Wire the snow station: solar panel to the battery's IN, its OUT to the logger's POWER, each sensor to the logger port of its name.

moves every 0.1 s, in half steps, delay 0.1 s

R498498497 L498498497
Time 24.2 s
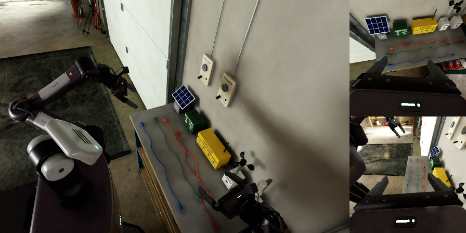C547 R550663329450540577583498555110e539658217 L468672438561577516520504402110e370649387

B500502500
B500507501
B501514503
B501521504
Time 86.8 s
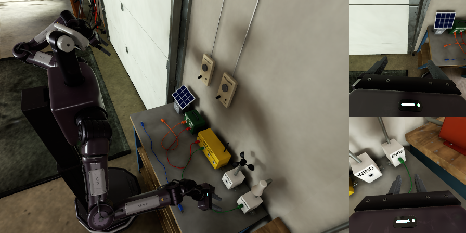C547 R576745338579559487483501401036e450701310 L407672554558577525535504406110e318648489

R437506511500536500500
R435506513501536502500
R436506514501536502500
R436506514500536500500
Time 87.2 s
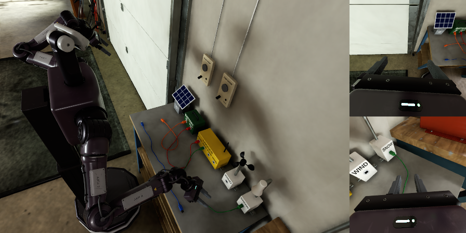C547 R562746341572560466457501410036e450699308 L407672554558577525535504406110e318648489

R437506511500536500500
R435506510500538500500
R435506510500538500500
R436506507498536501500
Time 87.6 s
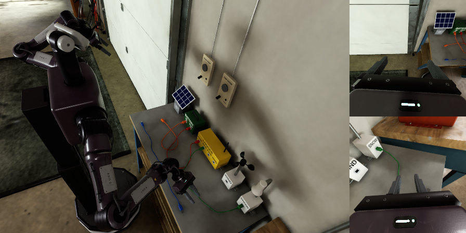C547 R545749345558561446431501428036e470685306 L407672554558577525535504406110e318648489

R434510508500536503500
R442518502501534502500
R455526496500530500500
R475532486500524500500
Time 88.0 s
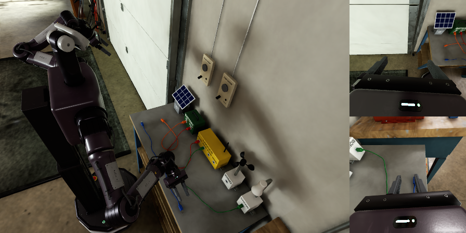C547 R533751346543561434416501446036e472687308 L407672554558577525535504406110e318648489

R492532479500516500500
R500520483500508500500
hold
hold
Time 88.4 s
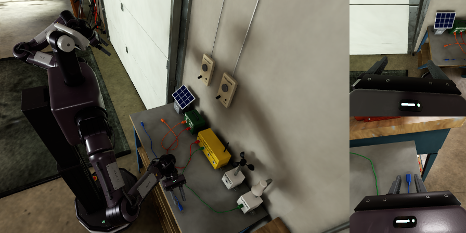C547 R530757343534561429410500457036e472691310 L407672554558577525535504406110e318648489

hold
R502512493501500502500
R505526486
R504528485
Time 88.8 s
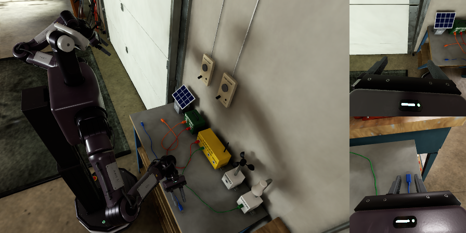C547 R531760342534562429410500457036e471692311 L407672554558577525535504406110e318648489

R503522488
R501518492
R500514493
R499508496
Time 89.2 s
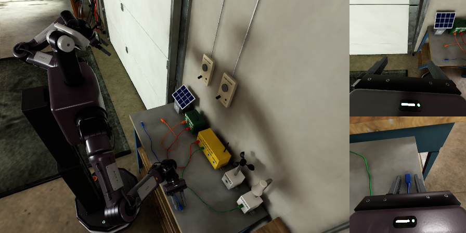C547 R532765340534562429410500457036e470694311 L407672554558577525535504406110e318648489

hold
hold
R499498498502500499464
hold
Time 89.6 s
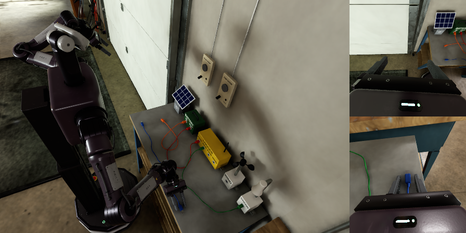C547 R532765340534562429410500457036e470694312 L407672554558577525535504406110e318648489

hold
hold
hold
hold
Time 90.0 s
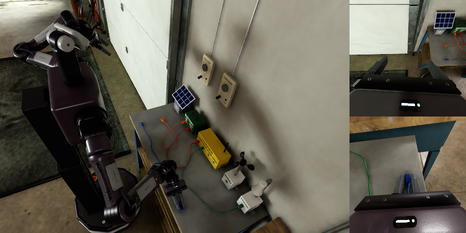C547 R532765340534562429410501457015e469694311 L407672554558577525535504406110e318648489

R500496500500498500500
R500480503500492500500
R500464507500486500500
R507460512500478500500
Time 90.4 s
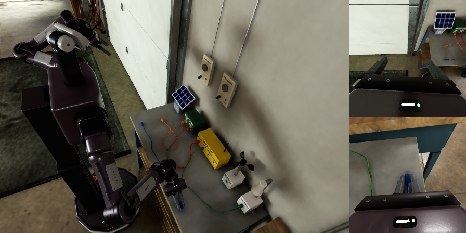C547 R532762340537562431412501453015e469693310 L407672554558577525535504406110e318648489

R518464514500472500500
R530470518500468500500
R539478519500464500500
R545486521500464500500
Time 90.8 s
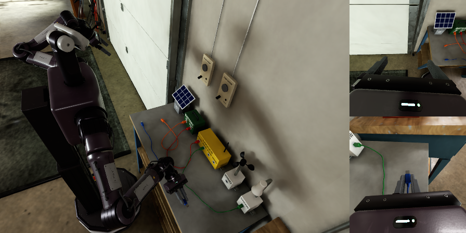C547 R538755345553562442426500432015e469685306 L407672554558577525535504406110e318648489

R547492520500464500500
R548496522502462499500
R547500520502462499500e462528498
R544500520499464498500e460530502
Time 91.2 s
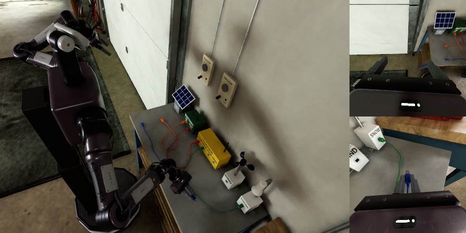C547 R548754349566562457445500416015e465687305 L407672554558577525535504406110e318648489

R545500521499464498500e462526503
R547500520502464499500e470520502
R544502520502464499500e477514502
R543502521500462500500e490506503
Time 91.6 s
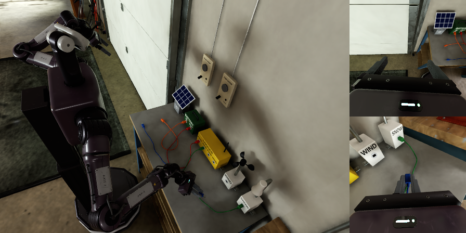C547 R559754354575562476470500405015e457693306 L407672554558577525535504406110e318649489

R544502523500462500500
R544500523502464499500
R544500523502464499500
R543502521501464502500
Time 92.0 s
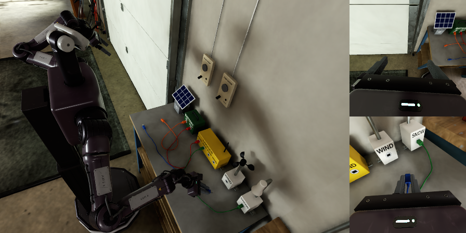C547 R570755360579561501501500400015e458693306 L407672554558577525535504406110e318648489

R541502522500464500500
R539504523500464500500
R538506525500464500500
R534502522500468500500
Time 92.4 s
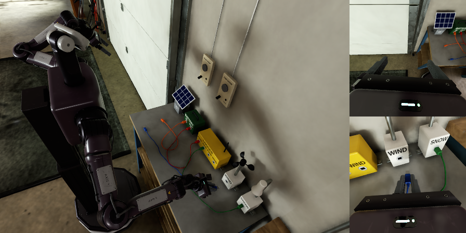C547 R578756364576562520525500403015e464692307 L407672554558577525535504406110e318648489

R529502519500474500500
R527500517500480500500
R525500517502488499500
R514498509502494499500
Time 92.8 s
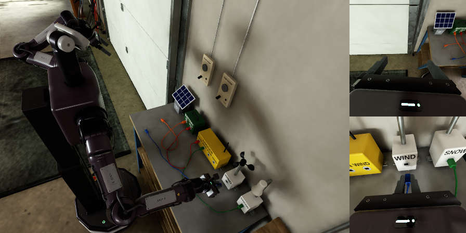C547 R585757369571562534542500409015e470693311 L407672554558577525535504406110e318649489

R504498502500498500500
hold
hold
hold
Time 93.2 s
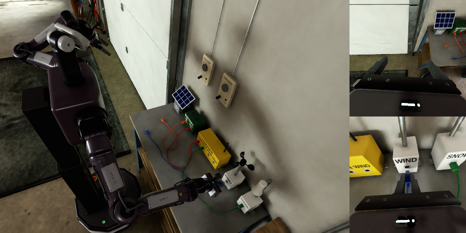C547 R586757370571562535544501410015e472694312 L407672554558577525535504406110e318649489

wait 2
R502500503
R508500504
R512500506497500500500
R513498508
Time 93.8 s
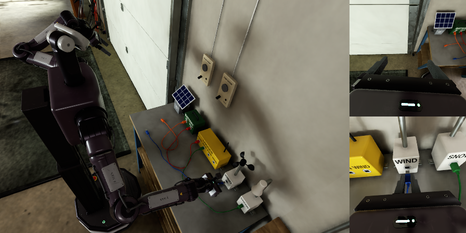C547 R587757370571562535544501410015e473694313 L407672554558577525535504406110e318649489

R511498505500500500500
R508498504
R508498504
R507498502
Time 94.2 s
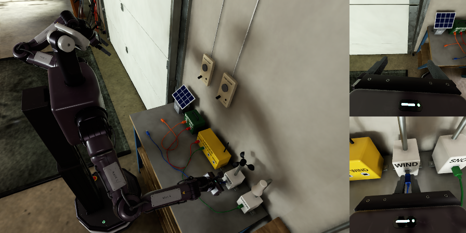C547 R590757372571562534544500410015e475696316 L407672554558577525535504406110e318649489

R504498502
R504498502
hold
hold
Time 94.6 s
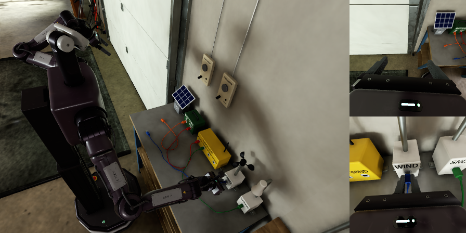C547 R591757372571562534544500410015e476696317 L407672554558577525535504406110e318648489

hold
R508498504
R516498508
R520498510
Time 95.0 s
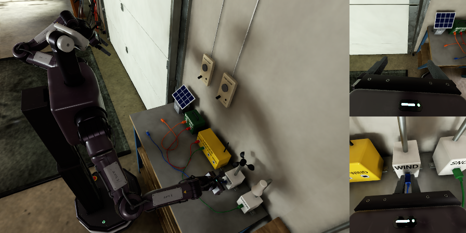C547 R592757373570562534544500410015e476696317 L407672554558577525535504406110e318648489

R523498511
R521498509
R525498511
R527498510
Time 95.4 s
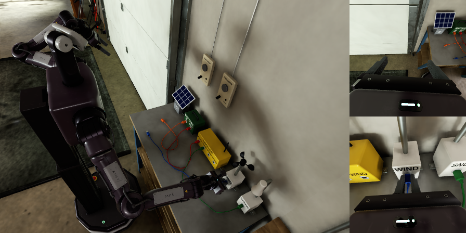C547 R593757373570563534544500410015e478697319 L406672553559577525535504406110e318648489

hold
hold
R510498503
R498498497502502496515e482504489
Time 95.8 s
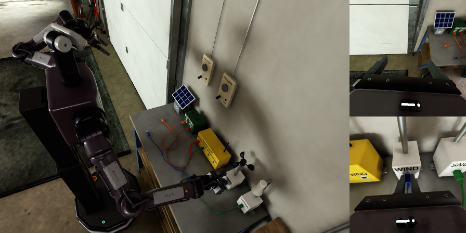C547 R593757373570563534544500410015e478696319 L406672554558577525535504406110e318648489

R494498499
R496498501
hold
R493494498502498499500
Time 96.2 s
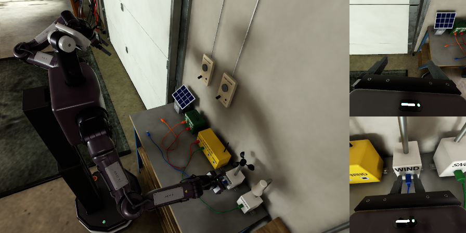C547 R593757373570562534544500410030e476697318 L407672554558578525535504406110e318649489

R480480490502496499500
R465464486502492499500
R445450496502484499500
R429446515500476500506
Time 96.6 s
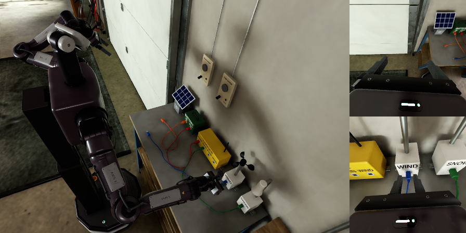C547 R585750371569561539550500413030e472690310 L407672554558577525535504406110e318649489

R424458545500470500500
R427476573502468499500
R434492590502466499500
R442500597503466500500e507520512
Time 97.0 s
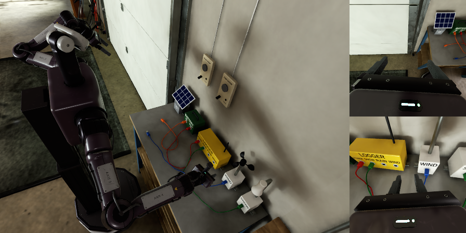C547 R569744385558561555569500427036e470682305 L407672554558577525535504406110e318649489

R443502598503466500500e510530520
R442504597502466499500e514530522
R441504595502466499500e517532527
R442504594503466500500e519534533
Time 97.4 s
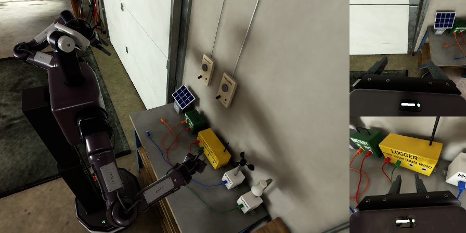C547 R558745404544560567583501445036e472687308 L407672554558577525535504406110e318649489

R442504594503466500500e523534538
R442506594502466499500e525536541
R442504594502468499500e527536547
R441502592500468500500e528534552
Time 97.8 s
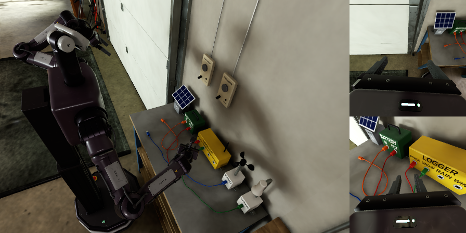C547 R546747426525559577595501468036e476695316 L407672554558577525535504406110e318649489

R441504592500466500500
R441504592503466500500
R442504590503466500500
R442504590502466499500
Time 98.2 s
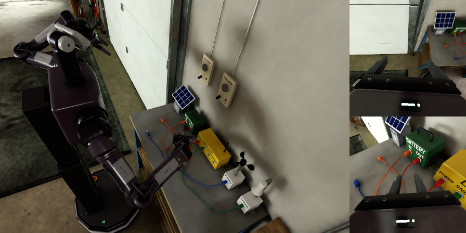C547 R533748447505558581600501493036e483702329 L407672554558577525535504406110e318649489

R442504590502468499500
R442504590503468500500
R442506587502466499500
R444510586502468499500e525504596
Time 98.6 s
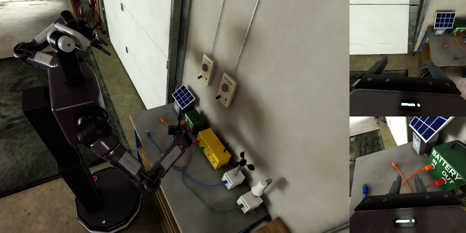C547 R518749469482557580598500522036e492706350 L407672554558577525535504406110e318649489

R450518578500472500500e518502593
R457524566500474500500
R468528548502480499500
R478528531502488499500
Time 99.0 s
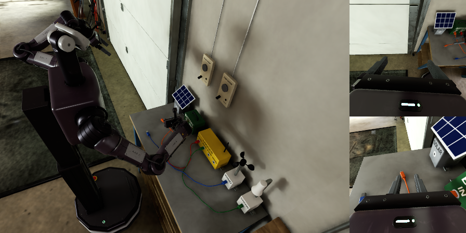C547 R509754484467557576592500539036e495705365 L407672554558577525535504406110e318649489

R489518513500494500500
hold
hold
R498500497
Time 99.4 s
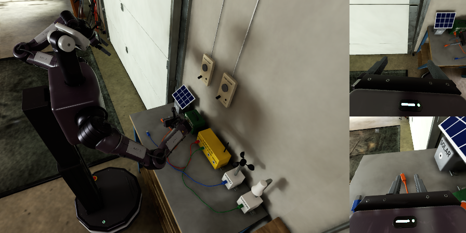C547 R507757487464557574590500543036e495705372 L407672554558577525535504406110e318649489

hold
hold
R490496497500494500500e511488505
R483496497501488502500e517480510
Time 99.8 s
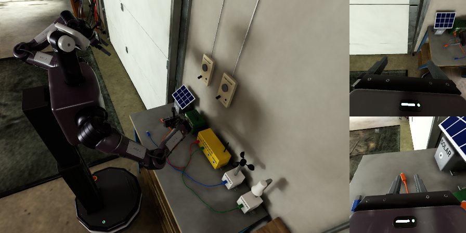C547 R506757487463557574589500545036e496704372 L407672554558577525535504406110e318649489

R482496499500488500500e514482512
R482498499500490500500e508486511
R488496497500494500500
R495498496
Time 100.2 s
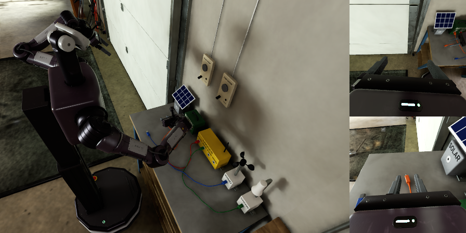C547 R503757487458556571586500551036e498701373 L407672554558577525535504406110e318649489

hold
hold
R495512504500498500500
R490526510
R489528513502498499500
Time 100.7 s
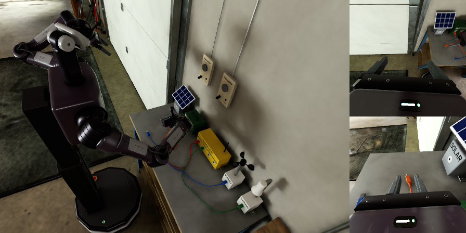C547 R502759488457557570585501552036e497701376 L407672554558577525535504406110e318649488

R491524509
R494518505e505494514
R494514502
R500506500
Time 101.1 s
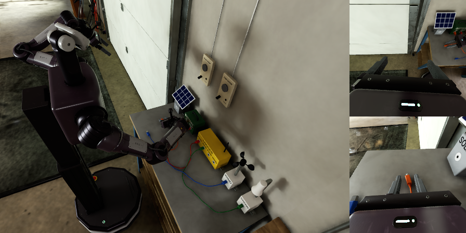C547 R501764490456556570585500553036e497701378 L407672554558577525535504406110e318649489

hold
hold
R498498497500500500464
hold
hold
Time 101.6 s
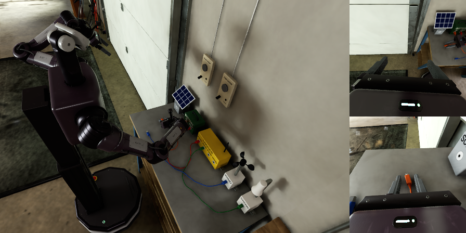C547 R500765490456556570585500553036e497701379 L407672554558577525535504406110e318649489

R500500497
hold
hold
hold
hold
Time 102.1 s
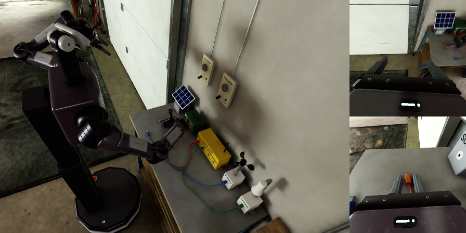C547 R501765490457556570585500553022e497701379 L407672554558577525535504406110e318649489

hold
hold
hold
Re510486500
Re520476497
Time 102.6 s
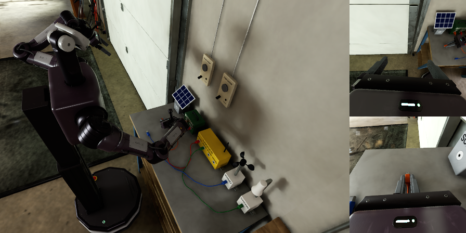C547 R501765490457556570585500553013e498700378 L407672554558577525535504406110e318649489

Re523472498
Re520472500
Re518472501
Re517472503
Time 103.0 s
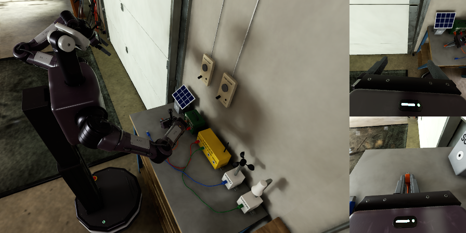C547 R501765490456556570585500553013e503694377 L407672554558577525535504406110e318649489

R499496498e517472503
R502484496500506500500e513482488
R504472495500512500500
R505470496500520500500
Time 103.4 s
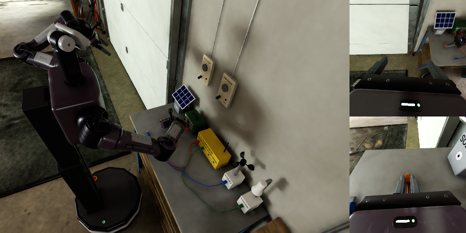C547 R501764490458556571586500551013e505690376 L407672554558577525535504406110e318649489

R506474498500528500500
R505476504500532500500
R507474510502534499500
R505478514502534499500
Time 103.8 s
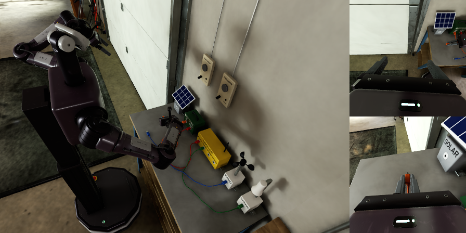C547 R502758490472557578594500534013e505692367 L407672554558577525535504406110e318649489

R503482518500536500500
R501486522500536500500
R500490524500536500500
R502496523500536500500
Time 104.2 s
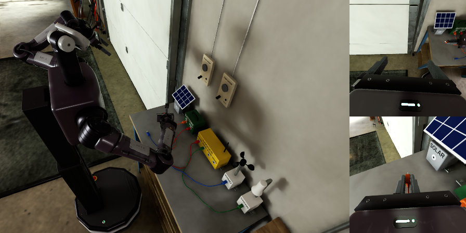C547 R503754495494557582600500507013e502696364 L407672554558577525535504406110e318649489

R501498522502536499500
R501500522502536499500
R501500522500534500500
R501500522500534500500
